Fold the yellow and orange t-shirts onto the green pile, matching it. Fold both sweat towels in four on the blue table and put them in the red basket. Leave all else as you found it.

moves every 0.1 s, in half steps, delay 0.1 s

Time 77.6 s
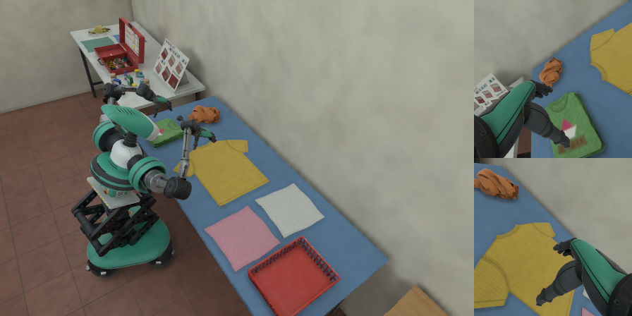C544 R471787571500600501572499569096t515488623i521606624m504606625r487607622l472604602e450773475 L404788637500600500428500431096t515512623i521394624m504394625r487393622l472396602e321774665

hold
B499498499
B496492497
B492485494
B487477492
B484469489
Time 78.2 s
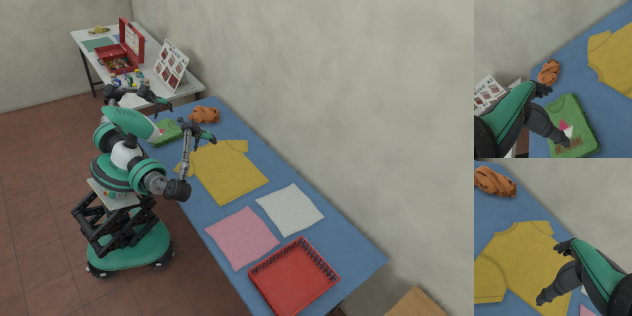C544 R474787561500600500573499568096t515488623i521606624m504606625r487607622l472604602e451773468 L408788629500600500426500432096t515512623i521394624m504394625r487393622l472396602e325774659

B480463486
R501500496 L501498496 B477458484
B474454483
B473450482
B472448480
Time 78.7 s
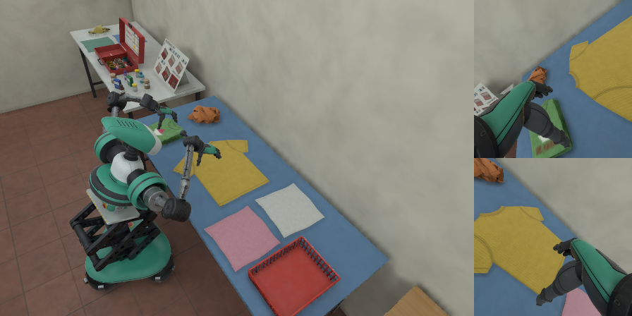C544 R481787532500600501577499564096t515488623i521606624m504606625r487607622l472604602e453773438 L419788603500600500423500436096t515512623i521394624m504394625r487393622l472396602e338774636

B472447480
B472448481
B473451482
B475454482
B478459484
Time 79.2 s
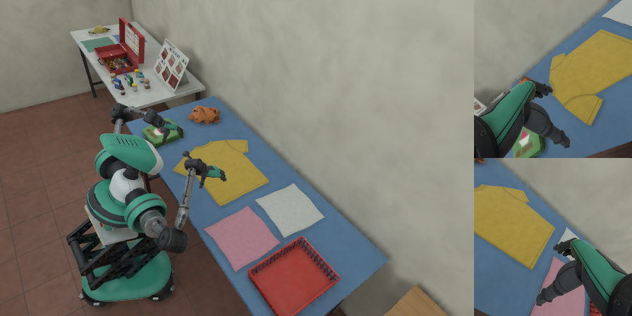C544 R487787494500600501581499559096t515488623i521606624m504606625r487607622l472604602e454773402 L430788569500600500419500442096t515512623i521394624m504394625r487393622l472396602e352774608

B481464487
B484471489
B488478491
B492486494
hold
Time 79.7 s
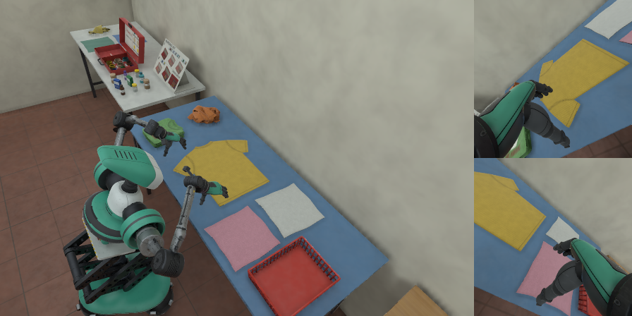C544 R490787474500600501583499556096t515488623i521606624m504606625r487607622l472604602e453773383 L435788550500600500417500445096t515512623i521394624m504394625r487393622l472396602e359774593

hold
hold
hold
hold
hold
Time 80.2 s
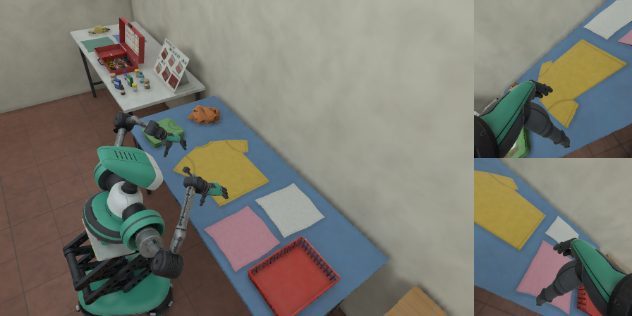C544 R490787474500600501583499556096t515488623i521606624m504606625r487607622l472604602e453773383 L435788550500600500417500445096t515512623i521394624m504394625r487393622l472396602e359774592

R501500498
R505500497502502501500
R509500490504504501500
R515502483508508502500e495514488
R519504476509510504500e493518486
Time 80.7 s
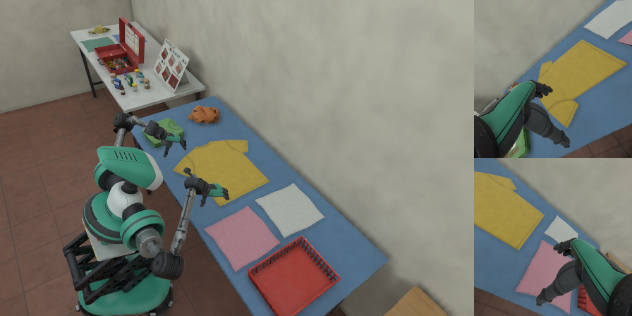C544 R492788472499600504585498552096t515488623i521606624m504606625r487607622l472604602e453776382 L435788551500600500417500445096t515512623i521394624m504394625r487393622l472396602e359774593

R524504473511510505500e494524482
R526508472513512506500e498532483
R528512472514512508500e501538482
R530518473514512508500e504544485
R533520476516512508500e504546485
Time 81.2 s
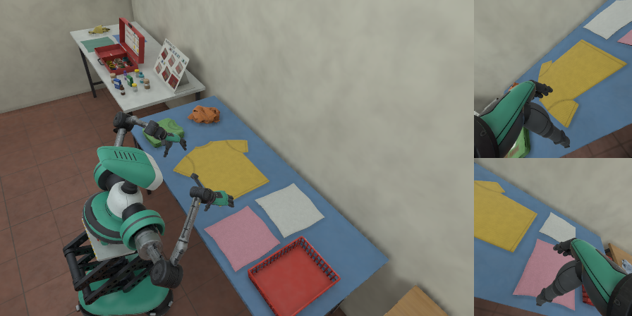C544 R499791465494598517590498543096t515488623i521606624m504606625r487607622l472604602e452785377 L435788551500600500417500445096t515512623i521394624m504394625r487393622l472396602e359774593

R532526482516510510500e509550488
R530528489517508513500e516554494
R527534501517506513500e521556499
R523536514515504512500e527554507
R520536528513500512500e532548513
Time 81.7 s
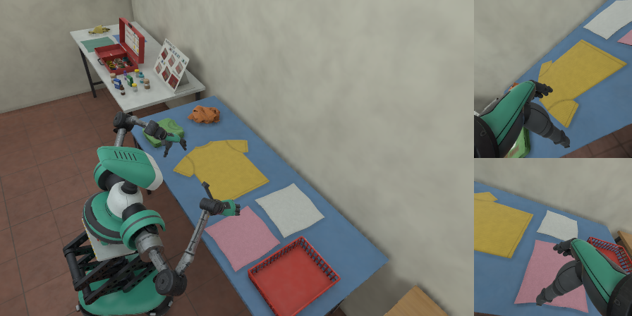C544 R506798465485594531592502538096t515488623i521606624m504606625r487607622l472604602e457798376 L435788551500600500417500445096t515512623i521394624m504394625r487393622l472396602e359774593

R515538539511498511500e538546522
R509536552510494511500e542542530 Le498500499
R502534565506492510500e549534536
R495526575503488505500e548520544
R489526580499488502500e547510548
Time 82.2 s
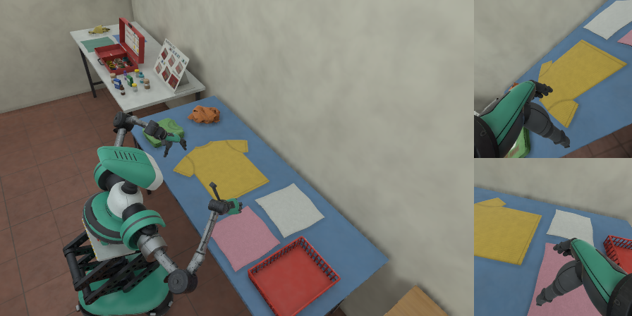C544 R507807479475590536590507544096t515488623i521606624m504606625r487607622l472604602e468808384 L435788550500600500417500445096t515512623i521394624m504394625r487393622l472396602e359774592

R484522583496486499500e545502549
R480520582492486498500e544492553
R477516579491488496500e539478556
R475514572488490491500e532466552
R474512566487490488500e527462548
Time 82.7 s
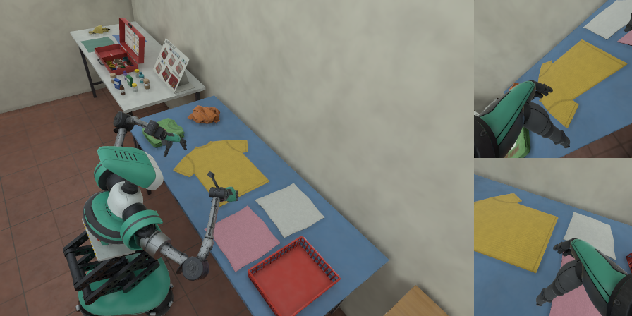C544 R502812499474593527584509553096t515488623i521606624m504606625r487607622l472604602e479804398 L435788551500600500417500445096t515512623i521394624m504394625r487393622l472396602e359774592

R478512558485490486500e522458549
R483512549484492483500e517456546
R487510540484496483500e511452538
R492510531484498483500e506452533
R496508524486498484500e501454529 Le494496498
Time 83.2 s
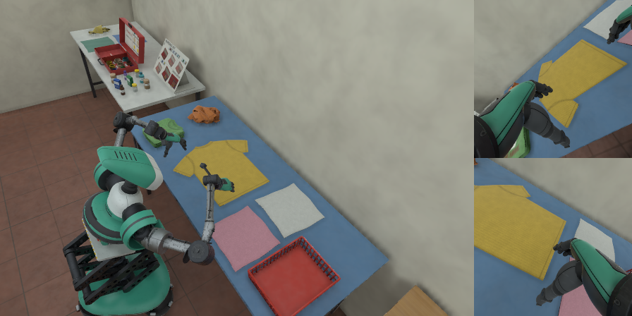C544 R499815511487599510582505557096t515488623i521606624m504606625r487607622l472604602e482793409 L435788551500600500417500445096t515512623i521394624m504394625r487393622l472396602e359774592

R499506518488500484500e498458524
R501506511488502484500e497466520 Le506508502
R504498509489500487500e496468515
R503500505492500490500e495474511
R503498503494502492500
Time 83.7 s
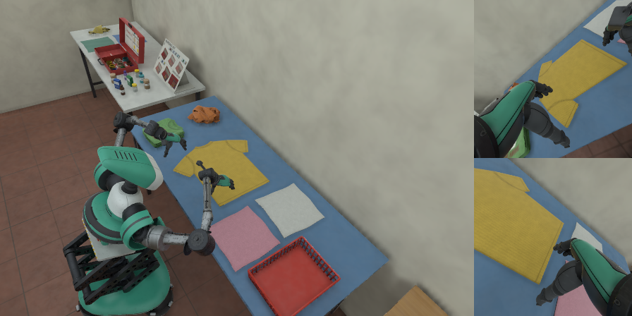C544 R500816514497600502583501556096t515488623i521606624m504606625r487607622l472604602e482784414 L435788551500600500417500445096t515512623i521394624m504394625r487393622l472396602e359774592

R502502501495502495500
R502502501499500498500
hold
hold
hold
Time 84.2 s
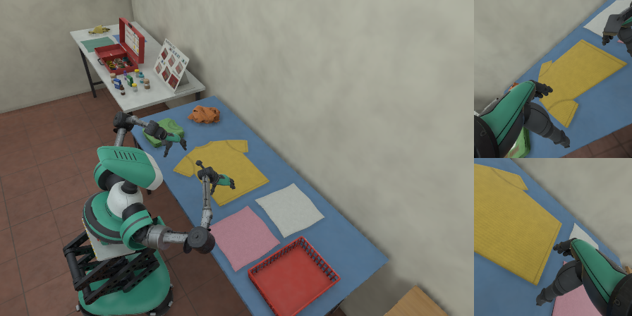C544 R500817514500600500583500556096t515488623i521606624m504606625r487607622l472604602e481783415 L435788551500600500417500445096t515512623i521394624m504394625r487393622l472396602e359774593

hold
R500504500t500503501i500497501m500497500r500497500l500498501 L504512509t500497501i500503501m500503500r500503500l500502501
R500510500t500508501i500492501m500491500r500491500l500494503 L506522516t500492501i500508501m500509500r500509500l500506503
R500514500t500512501i500489501m500488500r500488500l500492504 L507528520t500488501i500511501m500512500r500512500l500508504
R500514500t500512500i500488500m500488500r500488500 L507528520t500488500i500512500m500512500r500512500
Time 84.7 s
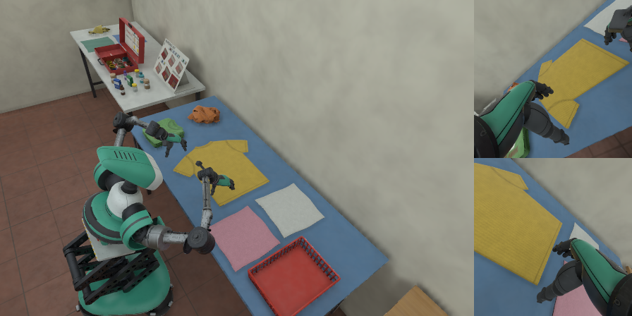C544 R500819514500600500583500556082t515498625i521595626m504596625r488596622l472597606e482784415 L437792554500600500417500445082t515502625i521405626m504404625r488404622l472403606e358777594

R501512498t500511500i500489500m500488500r500488500l501495502 L509530521t500489500i500511500m500512500r500512500l500505502
R498514499t500512500i500489500m500488500r500488500l501492503e498498499 L509532521t500488500i500511500m500512500r500512500l501507503
R498514499t500513500i500489500m500488500r500488500l500488503 L507536520t500487500i500511500m500512500r500512500l501512503
R500516500t500512500i500489500m500488500r500488500l500485502 L506536522t500488500i500511500m500512500r500512500l500515502
R500516500t500510500i500488500m500488500r500488500l500488500 L507536520t500490500i500512500m500512500r500512500l500512500
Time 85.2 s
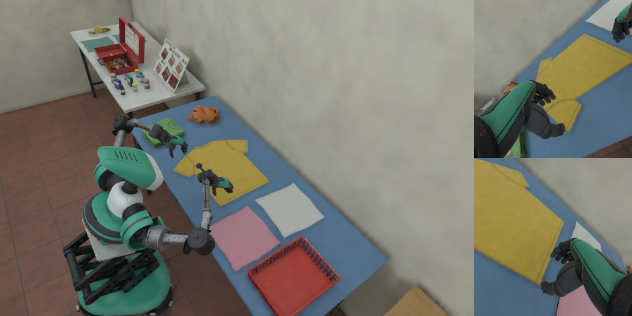C544 R501823514500600500583500556044t515517624i521577626m504576625r488576622l472580610e482784414 L439801560500600500417500445044t515483624i521423626m504424625r488424622l473420610e355782596

R500518500t500508500i500495500m500495500r500495500l500490499 L507540520t500492500i500505500m500505500r500505500l500509499
R500518500t500502500i500495500m500496500r500496500l500497500 L508542519t500498500i500505500m500504500r500504500l500503500
R500518500t500503500l500497500 L507542520t500497500l500504500e486516505
R500520500t500505499i500495499m500497499 L508544519t500495499i500505499m500503499
R501520498t500501500i500499500m500499500 L506544516500498500500t500499500i500501500m500501500l500501500
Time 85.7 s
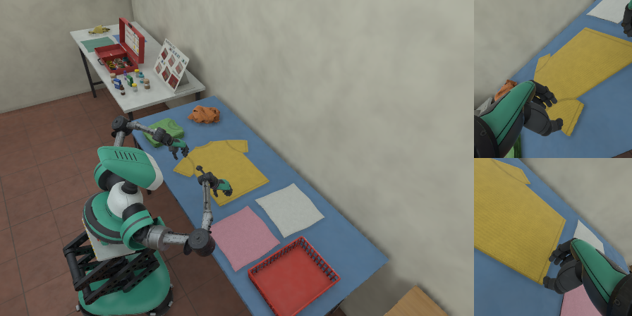C544 R501828514500600500583500556030t515525624i521568625m504570625r488570622l472573609e482786414 L441812564500600500417500445029t515475624i521432625m504430625r488430622l473427609e352787598

R501520498t500501500 L505546514t499500500l500501500
R500518500t500499500 L505544514t500501500
R500518500 L503544511
R500518500 L504542509
R501518498 L502542507
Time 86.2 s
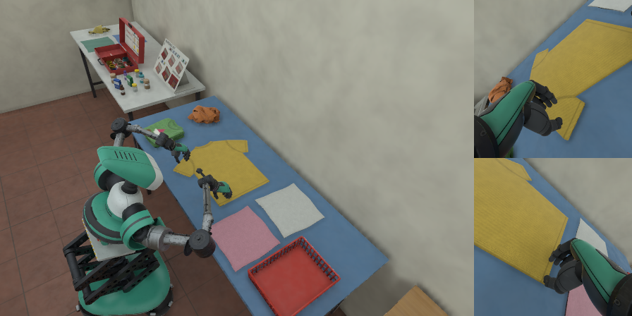C544 R501833514500600500583500556031t515524624i521570626m504570625r488570622l472573609e483788414 L442824567500600500417500444031t515476624i521430626m504430625r488430622l473428609e351793599

R500516500 L502540507
R500514500 L502540507
R498514499 L501538504e494506500
R500514500 L501536504
R500514500 L501534504
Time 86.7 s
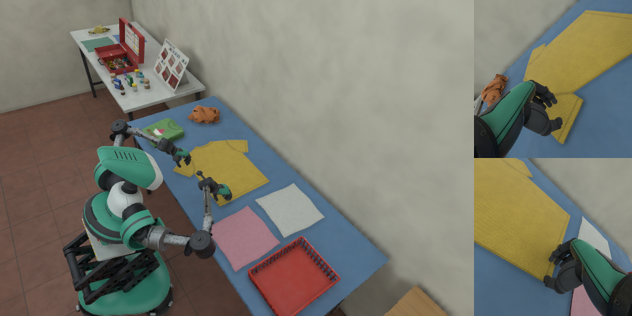C544 R501836514500600500583500556031t515524624i521570626m504570625r488570622l472573609e483789414 L443832569500600500417500444031t515476624i521430626m504430625r488430622l473428609e349796600

R500514500 L499536502
R500512500 L500532500
L500518500
R501502498
hold
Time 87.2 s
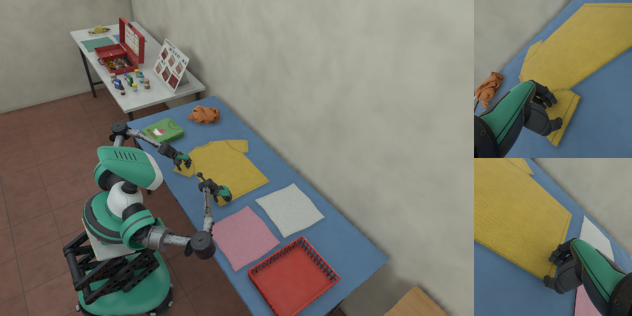C544 R501839514500600500583500556031t515524624i521570626m504570625r488570622l472573609e483790414 L443839569500600500417500444031t515476624i521430626m504430625r488430622l473428609e348798600

hold
L500500500
R498502499 L500502500
R498504499 L500504500
R500506500 L498506499
R500506500 L498506499
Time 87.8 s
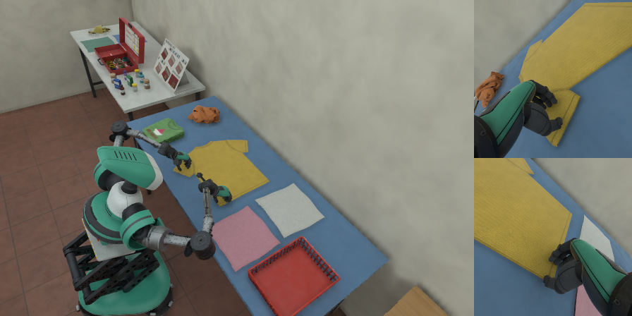C544 R501840513500600500583500556031t515524624i521570626m504570625r488570622l472573609e483791414 L443840569500600500417500444031t515476624i521430626m504430625r488430622l473428609e348798600

L500506500
R498504499 L500504500
R500506500 L500504500
R500506500 L500506500
R500504500 L500506500
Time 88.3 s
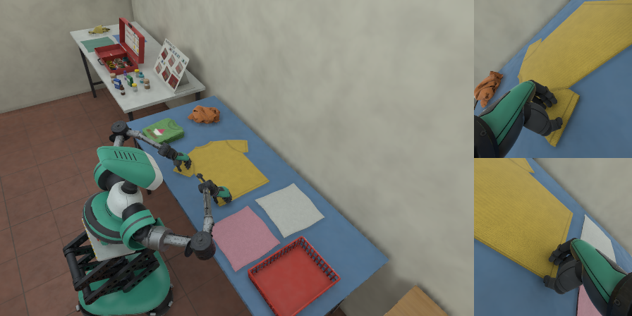C544 R501841514500600500583500556031t515524624i521570626m504570625r488570622l472573609e484791414 L443842569500600500417500444031t515476624i521430626m504430625r488430622l473428609e348799600

R498504499 L499504498
L499502498
hold
R500500500
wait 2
R500502500 L500502500
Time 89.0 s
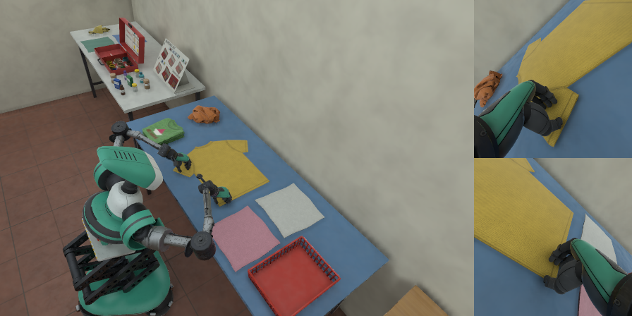C544 R501842514500600500583500556031t515524624i521570626m504570625r488570622l472573609e484792414 L443842569500600500417500444031t515476624i521430626m504430625r488430622l473428609e348799600

R500504500 L500504500
R500506500 L500506500
L500506500
R498506499i500501499 L500506500
Rm500501500 Li500499500
Ri500501500 Lm500499500
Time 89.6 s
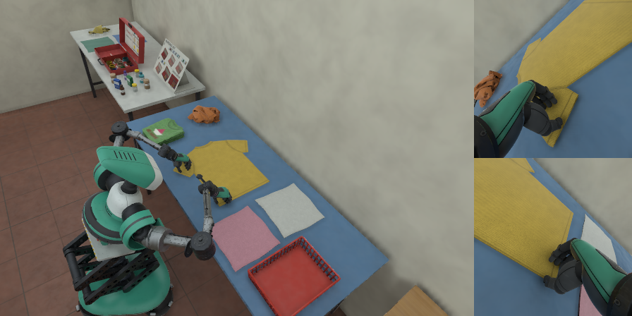C544 R501842514500600500583499556031t515524624i521570625m504570625r488570622l472573609e484792414 L443843569501600500417500444031t515476624i521431625m504431625r488430622l473428609e348800600

hold
R500506500t500503500r500496500l500495500
Rt501507499i500499500m500499500 Lt500500501
Rt501510498i500497500m500497500r500496500
Rt500506499l500498500
Rt500501500r500498500l500498500
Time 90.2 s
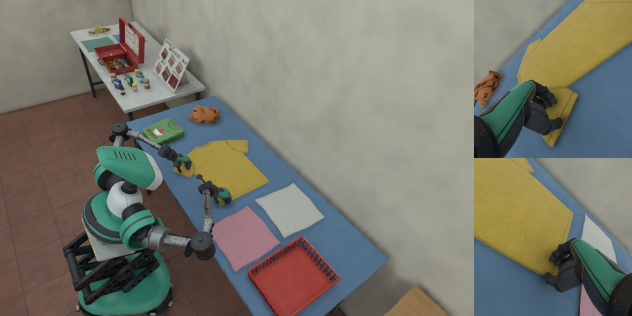C544 R501842514501600501583499556020t516532623i521567625m504567625r488565622l472567609e484792414 L443843569500600500417500444031t515476625i521430625m504430625r488430622l473428609e348800600

Rr500498500l500498500
Rt500498501r500498500l500498500 Li501499500
Rr500498500 Lm500499501
Rt500501500i500499500m500498500 Lt500496500i500502500m500502501r500503500l500503500
Rt501514496i500492498m500495499l500499500 L501506502t500493499i500505500m500505500r500505500l500505500
R500506500t503527489i500485496m500491498r500499500 L503506503m500505500r500505500l500505500
R502506501t504532484i499482494m500490497l500498500 L503504503t500494500i500505500m500505500r500505500l500505500
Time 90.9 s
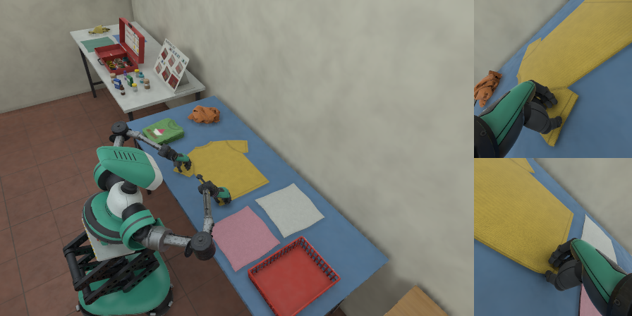C544 R501843514500600500583500556000t517546619i521559623m504560623r488562622l472564609e484792414 L443843569500600500417500444021t515470624i521435625m504435625r488435622l472433609e348800600

R504504501t503522488i499486495m500492497r500497500l500497500 L503504503i500505500m500505500r500505500l500505500
R504504501t503520489i499485495m500494498r500497500 L505504503t500497500i500505500m500505500r500505500l500505500
Rt503520489r500497500l500497500 L505506503t500495500i500505500m500505500r500505500l500505500
R503506503t503521489i500483494m501494499r500497500l501497500 L505506503t500495500i500505500m500505500r500505500l500505500
Rt503522488i500482493r500497500 L505506503t500495500i500505500m500505500r500505500l500505500
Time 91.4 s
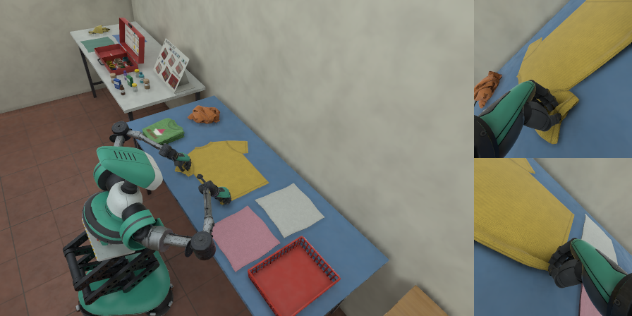C544 R502843514500600500583499556000t516548619i520560624m504556623r488558622l472559609e484792414 L444843570500600500417500444007t514465625i521443626m504443625r488443622l472441609e349800600

R504508501t504523487m501493498r500497500l500497500 L505506503t501494500i500505500m500505500r500505500l500505500
R504508501i500481493m500493497 L505506503t501494500i500505500m500505500r500505500l500506500
R504506501 Lt500494500i500506500m500505500r500506500l500506500
Rt504524486i501480492m500493497r500499500l500499500 Lt500492499i500506499m500506499r500506500l501506500
Rr500499500 Lt500497499i500507498m500506499
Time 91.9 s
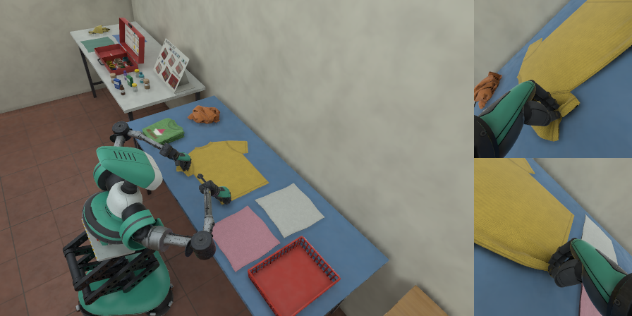C544 R502842515500600500583499556000t517548619i521559624m504555623r488555622l472557609e484792415 L445843570500600500417500444000t514461626i522447626m504448626r487451622l472449610e350800600

Ri499480492m500493497r500498500l500499500 L499506502t501488495i499507497m500503498
R500508500m500492497l500499500 Lt503472488i498515494m501507496
Rt502524486l500499500 Lt505459479i497521490m501510494
Rr500499500l501499500 Lt506457476i496524489m501511494
Rt503525486i496481492m501492497l501499500
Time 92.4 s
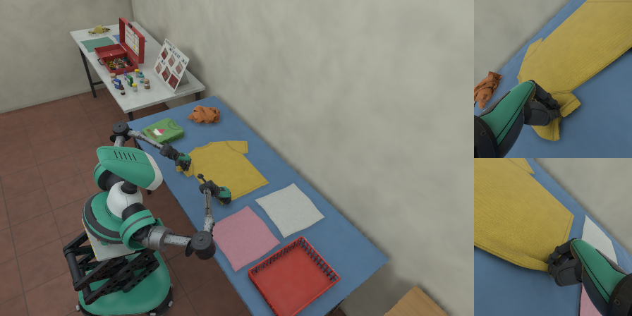C544 R502842515500600501583499556000t517549620i524557624m503554624r488553622l472555609e484792415 L445843571500600500417500444000t515459625i522448626m505449626r488453622l473452609e350800600

Rm501492496l500499500 Li497524488
Rr500499500l500499500 Li497524488
Rt503525485m501491496r500498500l500498500
Ri492484493m501490496 Lm500512493
hold
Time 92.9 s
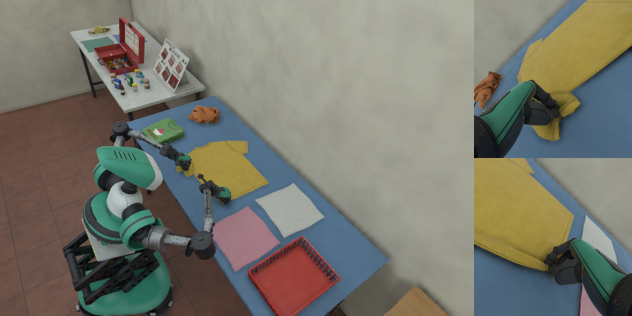C544 R502842515500600501583499556000t516550620i527554624m503555625r488551622l472553609e484792415 L445843571500600500417500444000t515459625i522448626m508448626r488453622l473452609e350800600

Rt504525485
Rt505526485i493483492m502489495l500499500
Rr500499500
Rt504526484
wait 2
R500504500 L504496501
R502500501 L505482503
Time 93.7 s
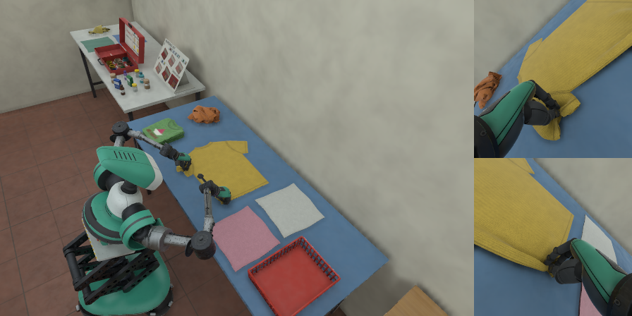C544 R502842515500600500583499556000t516551620i528553624m504555625r488550622l472552609e484792415 L445842571500600500417500444000t515459625i522448626m508448626r488453622l473452609e350800600

R504494501 L507470506
R502490501 L509464506
R501486502 L511464507
R503484503498500499500 L513464507
R507484504 L516466510501500502500
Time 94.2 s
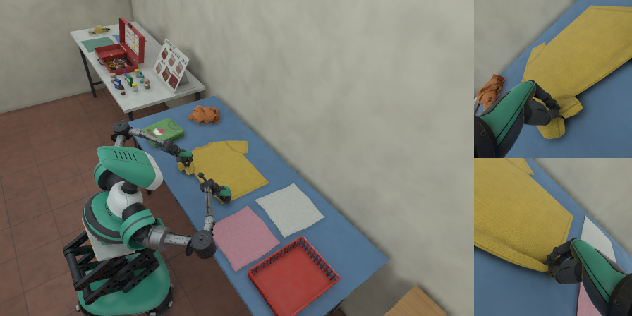C544 R503839515500600499583500556000t516551620i528553624m504555625r488550622l472552609e484791416 L448833573500600500417500444000t515459625i522448626m508448626r488453622l473452609e352797600

R507486506 L521464514
R509486506 L526464517
R511486507 L528466518
R513488507 L530470520
R513490507 L532476521
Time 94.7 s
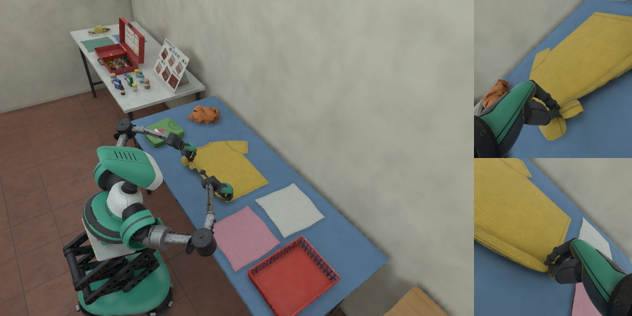C544 R506836517500600499583501556000t516551620i528553624m504555625r488550622l472552609e484790418 L454825577499600500417499444000t515459625i522448626m508448626r488453622l473452609e358794600

R513492507 L532480521e519488497
R513494507 L532484521e522488495
R513494507 L530486520e519494497
R511496507 L530492520e519494497
R510496509 L530494520
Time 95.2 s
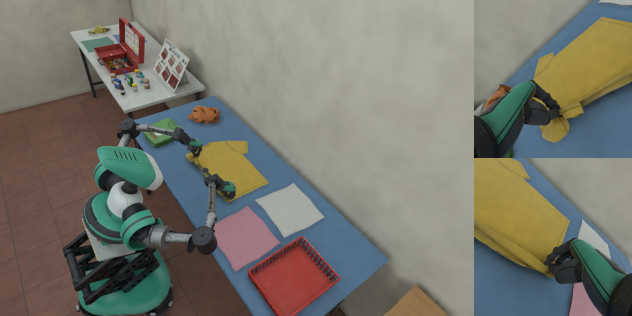C544 R509835519500600499583501556000t516551620i528553624m504555625r488550622l472552609e485790420 L462821582499600500417499444000t515459625i522448626m508448626r488453622l473452609e363792599

R511498507 L528496520
R507498506 L519496513
hold
R500500500
hold
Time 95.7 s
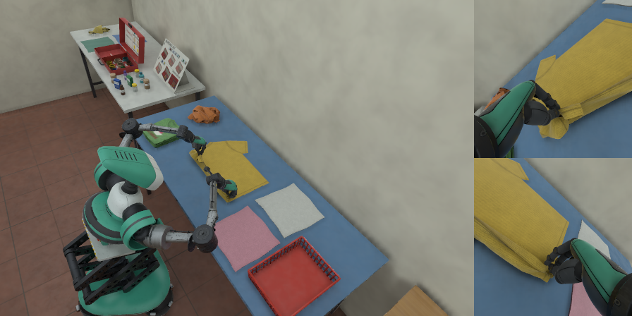C544 R510834520500600499583501556000t516551620i528553624m504555625r488550622l472552609e485790421 L466821585499600500417500444000t515459625i522448626m508448626r488453622l473452609e366791598

L500500500
hold
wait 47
R503498503 L511500507
R509498506 L521502514
R513500507e500494508 L530504518
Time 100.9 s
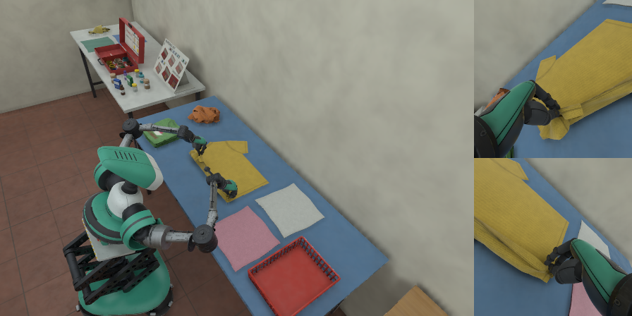C544 R511834521500600499583501556000t516551620i528553624m504555625r488550622l472552609e485790422 L469821587499600500417499444000t515459625i522448626m508448626r488453622l473452609e368792598

R513502507 L530506520
R513500507 L530506520
R510504509 L529510522
R512504509 L533512523
R514504510 L535514524
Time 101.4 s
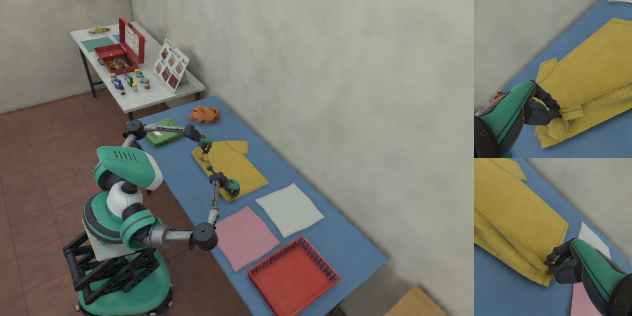C544 R515835523500600499583501556000t516551620i528553624m504555625r488550622l472552609e486789424 L477824593499600500417499444000t515459625i522448626m508448626r488453622l473452609e374792596

R514504508 L534518521
R514504508 L534522521
R514506510 L532526521
R514508510 L530528520
R511510507 L526530519
